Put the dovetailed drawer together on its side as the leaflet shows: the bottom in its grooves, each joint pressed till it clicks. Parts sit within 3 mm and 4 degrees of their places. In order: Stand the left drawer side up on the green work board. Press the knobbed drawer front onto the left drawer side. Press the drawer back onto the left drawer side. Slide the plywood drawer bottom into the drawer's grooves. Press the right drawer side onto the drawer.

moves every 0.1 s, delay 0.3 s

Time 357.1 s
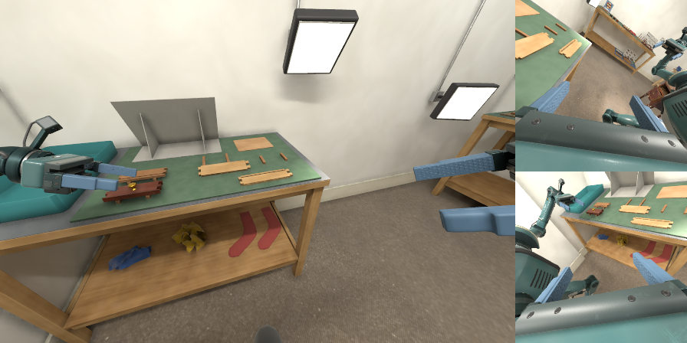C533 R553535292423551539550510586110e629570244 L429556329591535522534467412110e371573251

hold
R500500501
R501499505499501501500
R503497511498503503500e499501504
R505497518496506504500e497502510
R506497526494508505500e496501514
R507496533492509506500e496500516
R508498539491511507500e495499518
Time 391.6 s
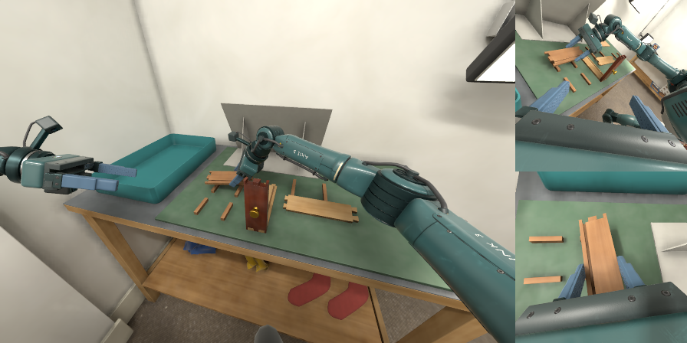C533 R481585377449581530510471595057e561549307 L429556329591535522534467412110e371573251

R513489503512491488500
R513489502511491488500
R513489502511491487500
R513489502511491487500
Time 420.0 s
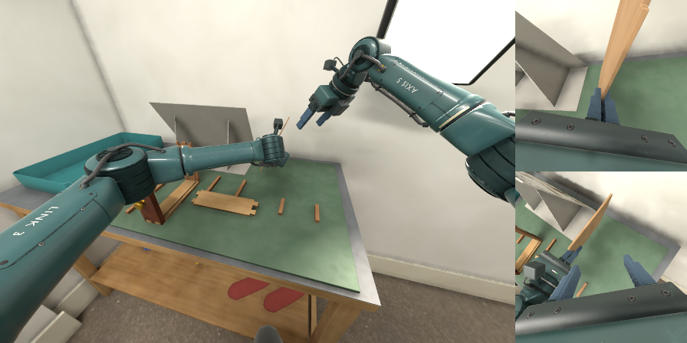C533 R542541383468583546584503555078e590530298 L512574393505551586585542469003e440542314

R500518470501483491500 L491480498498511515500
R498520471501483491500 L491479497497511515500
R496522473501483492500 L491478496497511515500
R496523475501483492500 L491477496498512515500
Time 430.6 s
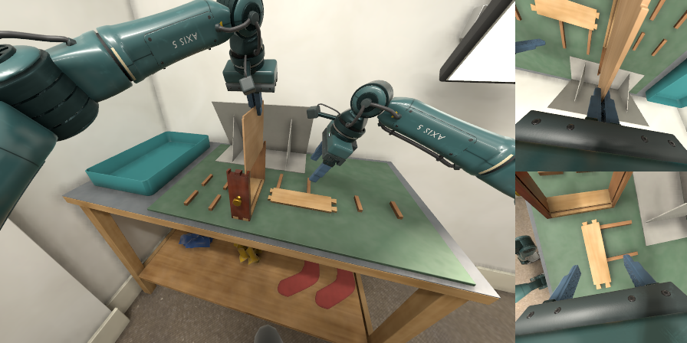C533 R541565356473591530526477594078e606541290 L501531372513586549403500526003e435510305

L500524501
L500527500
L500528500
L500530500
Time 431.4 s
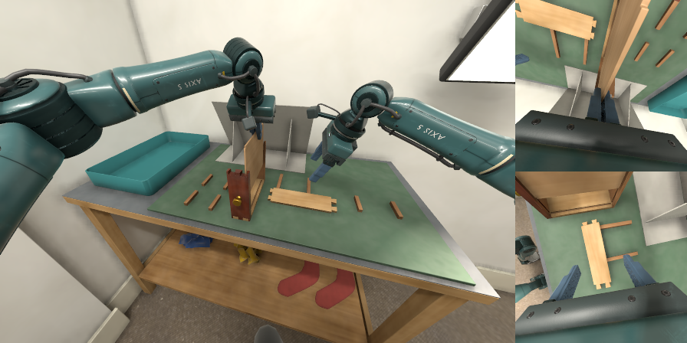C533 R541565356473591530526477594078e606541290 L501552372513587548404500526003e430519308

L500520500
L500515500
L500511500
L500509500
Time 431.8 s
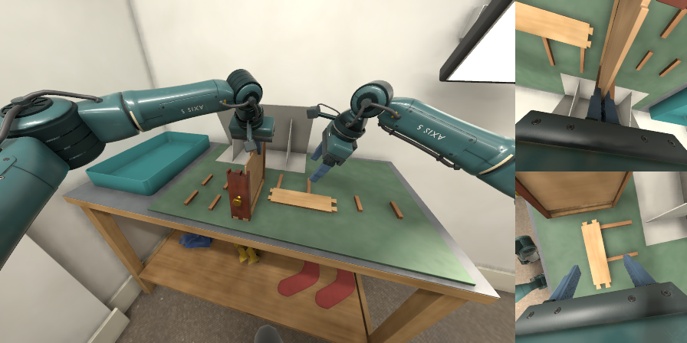C533 R541565356473591530526477594078e606541290 L501563372513587548403500526003e428524309

L500508500
L500505500
hold
hold
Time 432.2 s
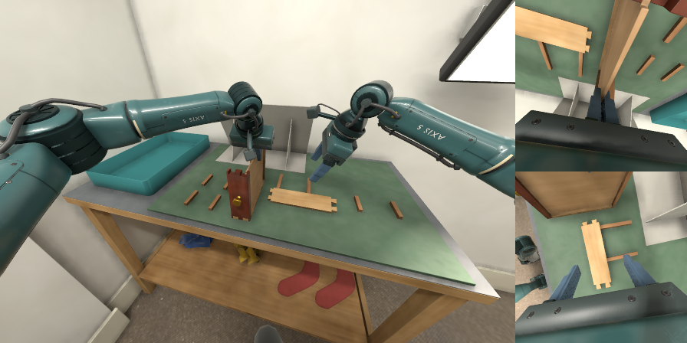C533 R541565356473591530526477594078e606541290 L501567372513586548403500526003e427525310

L500504500500500501529
hold
hold
L500500500
hold
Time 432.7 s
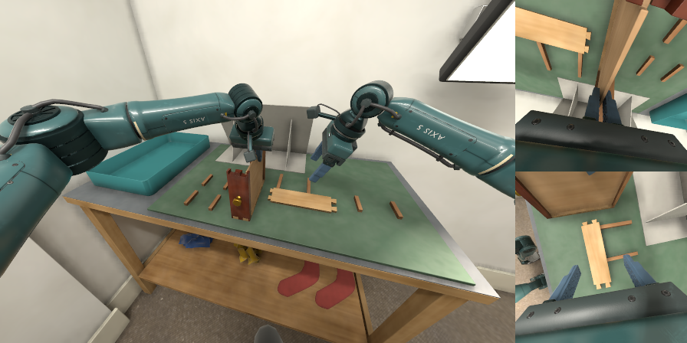C533 R541565356473591530526477594078e606541290 L501568372513587548403500526012e427526310

hold
R500503499 L500495497
R499508498 L498485492
R499518498 L494475487499500498500
R499529498 L487468483497501495500
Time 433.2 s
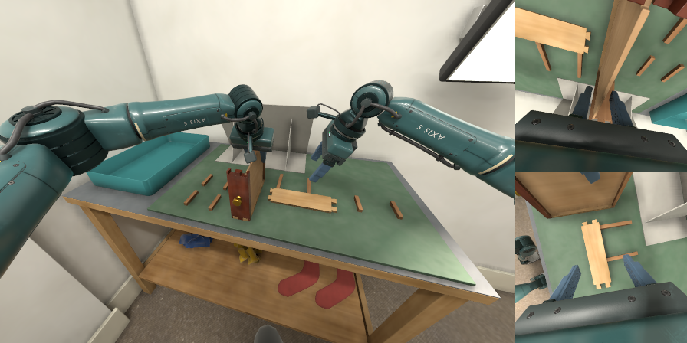C533 R541565356473591530526477594078e606541290 L501568372513587548403500526032e428526310

R498537499 L476467482495502492500
R497538499 L465470485494503490500
R497532500 L456476489493503490500
R497524502 L452479491493503491500
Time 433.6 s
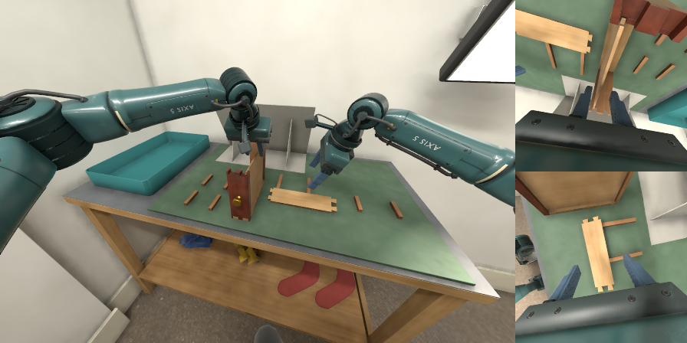C533 R540572355473591530526477594078e607545289 L498559367516587547404503527032e423522308

R498514502 L452481492493503492500e464504480
R499506501 L451483493493502492500e467505479
L450484493494502491500e470506479
L449486493494502491500
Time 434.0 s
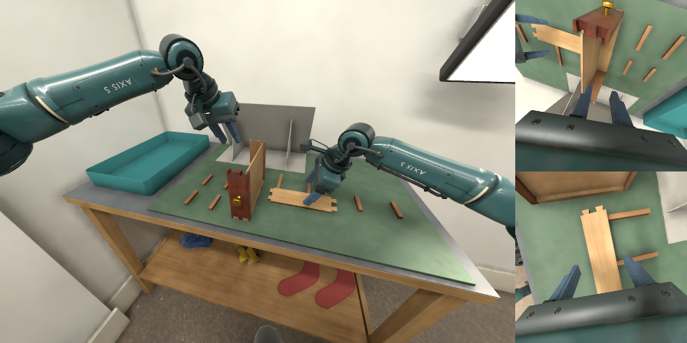C533 R539587356473591530526477594078e607551288 L478546361532588536407521530032e401523298

L449489494493503491500
L453494494491503491500
L463500495492503491500
L477506496495502493500
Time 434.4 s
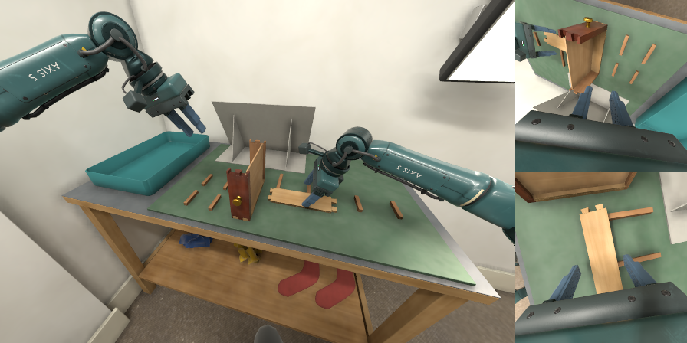C533 R539588356473591530526477594078e607552288 L459539359543586528411534530032e391526291

L488508498497501496500
hold
L500501500
hold
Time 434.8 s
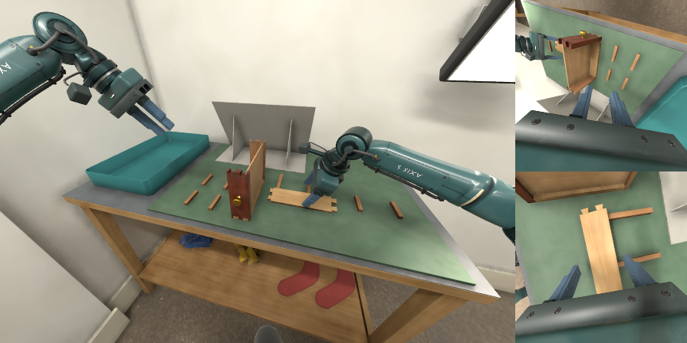C533 R539588356473591530526477594078e607552288 L442540357555582517418549529032e385531286

hold
R500507503
R499513505
R498516506500500499500
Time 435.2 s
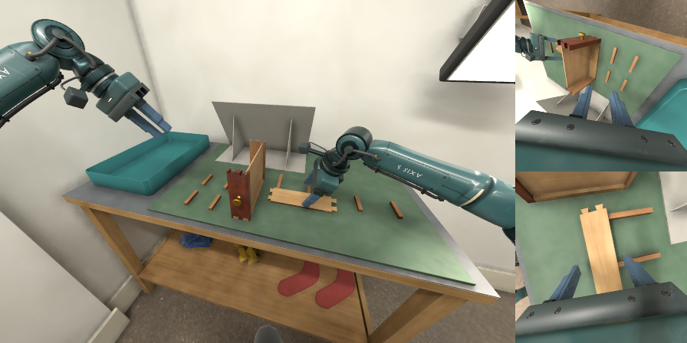C533 R539588356473591530526477594078e607552288 L442540357556582516418550529032e385531286

R498515506
R497514504
R497510503
R498505502
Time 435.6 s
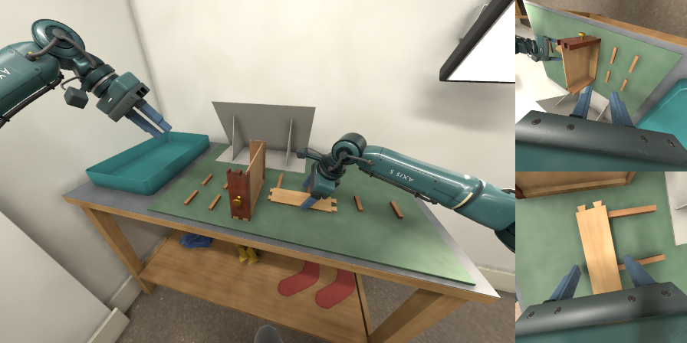C533 R539594359474592530526476594078e606554289 L442540357555582516418550529032e385531286

hold
hold
R500502500500501500467
hold
hold
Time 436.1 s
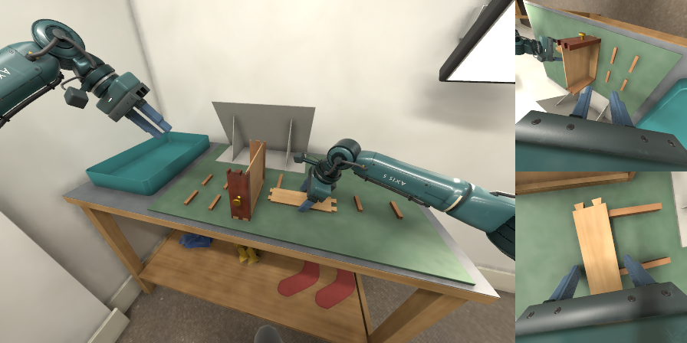C533 R538596360474592530526476594078e605555290 L442540357555582516418550529032e385531286

hold
hold
hold
R500498500
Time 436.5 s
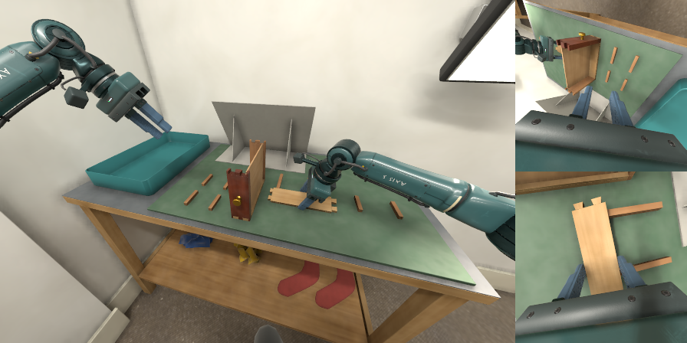C533 R538597359474592530527477594057e605555290 L442540357555582516418550529032e385531286

R500491501
R500482501
R499470501
R498460501500502501500
R497453501499508502500
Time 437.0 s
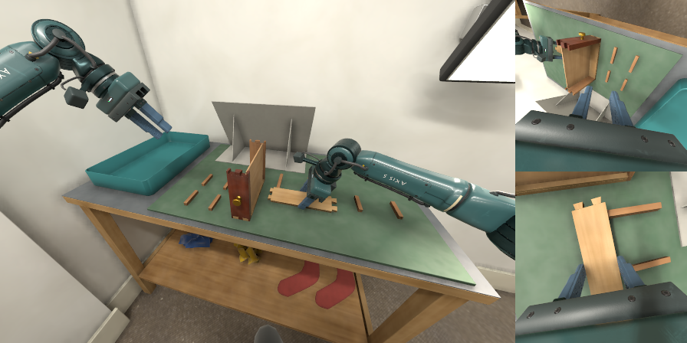C533 R538595360474592530527477593057e605555290 L442540357555582516418550529032e385531286

R495449502499512503500
R491449503499515504500
R488450504498517504500
R484455504498518504500
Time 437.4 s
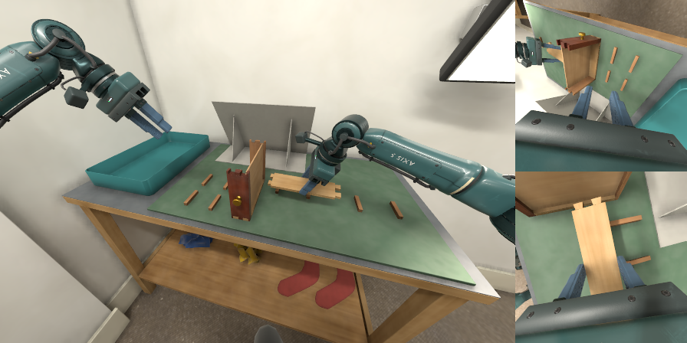C533 R537576360475591532534478591057e602545292 L442540357555582516418550529032e385531286

R482461504499518504500e480474509
R480466504499518504500
R479472504498518504500
R477478505498518503500
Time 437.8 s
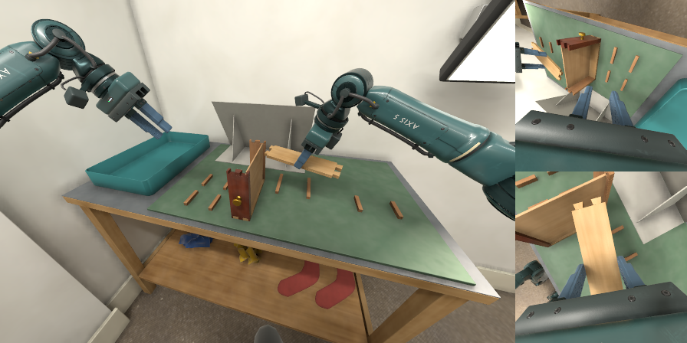C533 R531556361478591536558483580057e595535297 L442540357555582516418550529032e385531286

R476483505498518503500
R476489504498517503500
R475492504498518503500
R475496504498518503500
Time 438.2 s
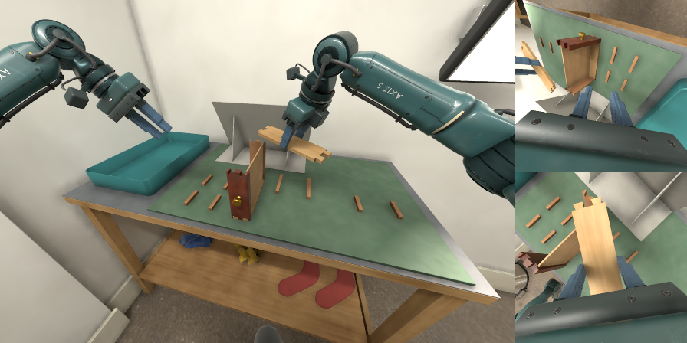C533 R521544363483591539578488561057e583527300 L442540357555582516418550529032e385531286

R475499504498518503500
R476502504498518502500
R477505503498518502500
R479508503498518502500
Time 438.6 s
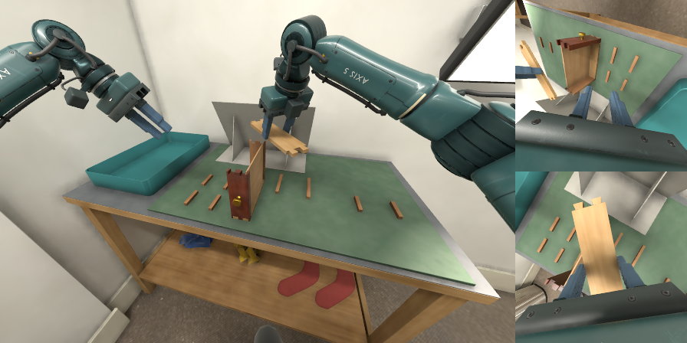C533 R511541365490591540592494538057e570523303 L442540357555582516418550529032e385531286

R481509503498518502500
R482510502498518502500
R484511501498517501500
R488512501498517501500
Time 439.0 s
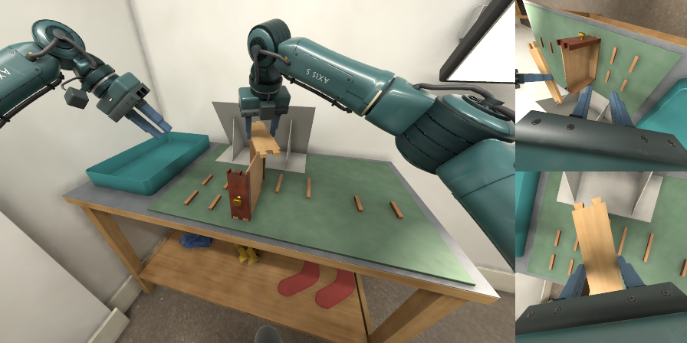C533 R502543366497592539599497514057e560521304 L442540357555582516418550529032e385531286

R491512501498516501500
R493512500498512501500
R495511500499507500500
R498507500
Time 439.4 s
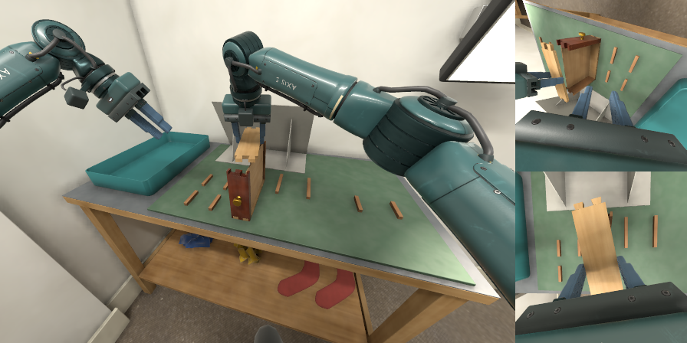C533 R495549367506593535599500484057e546522303 L442540357555582516418550529032e385531286

hold
R500500500
hold
hold
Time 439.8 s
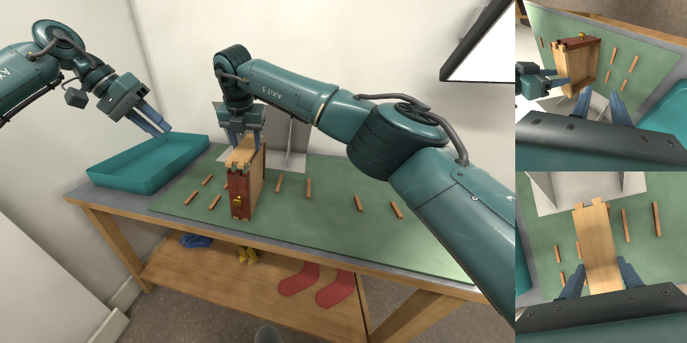C533 R493552367509594533597500475057e544524303 L442540357555582516418550529032e385531286

R503501499501501500500
R506503499502501500500
R505505499
R502505499
R500504500500500499500
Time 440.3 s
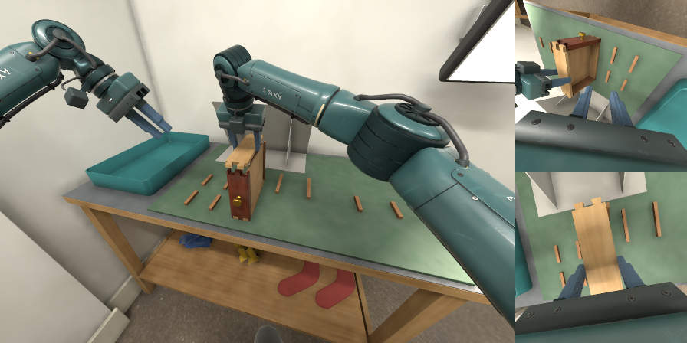C533 R494553367509593535597500475057e547524304 L442540357555582516418550529032e385531286

R500504500
R500503499501500500500
R500502498
R500502499499500500500
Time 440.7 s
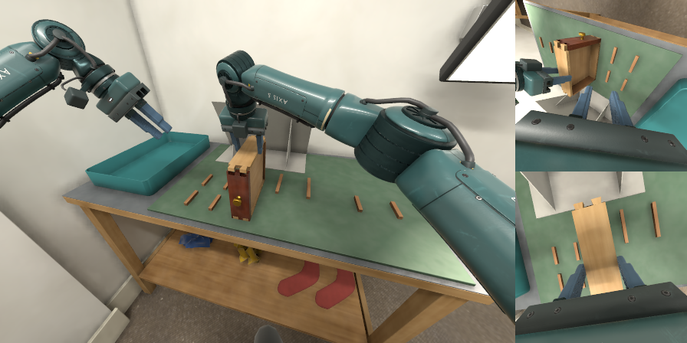C533 R495555367510593535597499475057e547525304 L442540357555582516418550529032e385531286

R499503499498500500500
R499504500498500501500
R500505500 L500500500
R500505500499500500500
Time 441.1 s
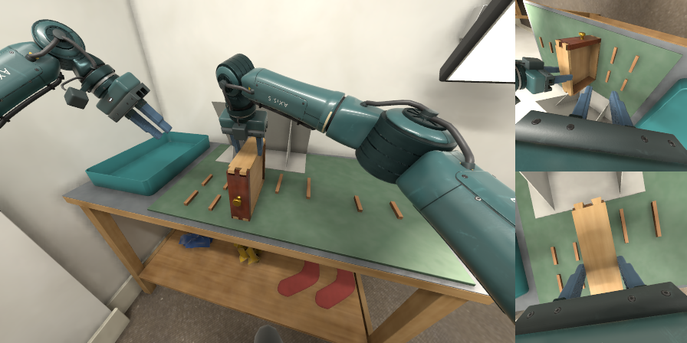C533 R495556367510593535597500475057e548526305 L442540357555582516418550529032e385531286

R500504499
hold
hold
R500505500
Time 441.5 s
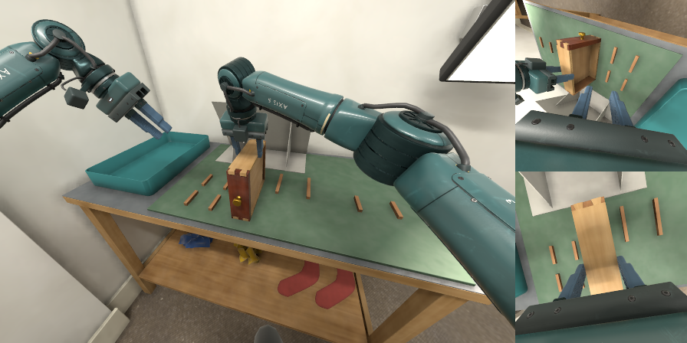C533 R495558367509594534597500474057e548527305 L442540357555582516418550529032e385531286

R500507500
R499509500
R499511500
R500512499
R499512499
hold
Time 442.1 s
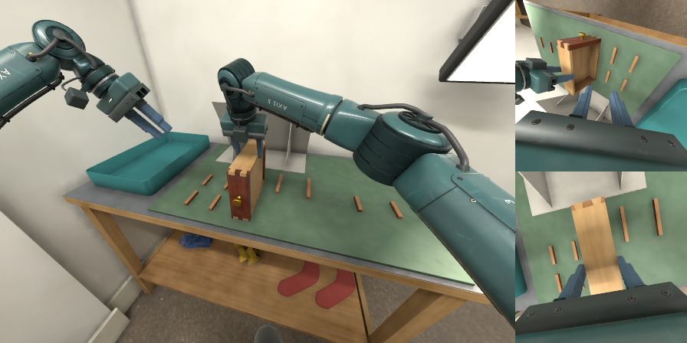C533 R495558367509594534597500474057e548527305 L442540357555582516418550529032e385531287

hold
R499508500
R499504500
R500501500
R500498500
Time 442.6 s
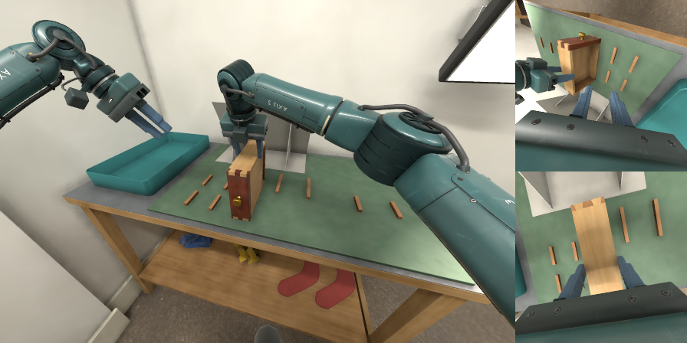C533 R495558367509593535597500474057e548527305 L442540357555582516418550529032e385531287

R500496500
R500495500
hold
R500497499
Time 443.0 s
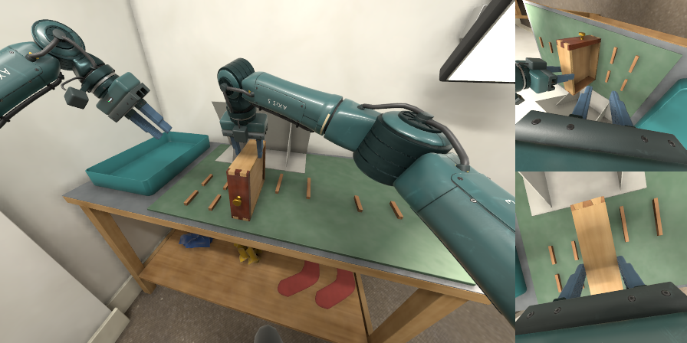C533 R495558367509594533597500474057e548526305 L442540357555582516418550529032e385531286

hold
hold
hold
R500501500
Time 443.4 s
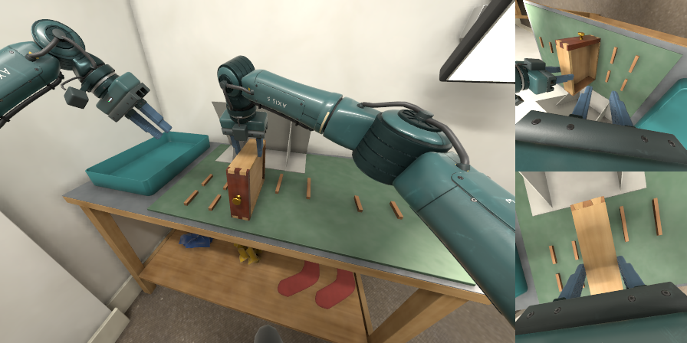C533 R495557366509594533597500475057e547526304 L442540357555582516418550529032e385531286

R500503500
R500504500
hold
hold
R500501500
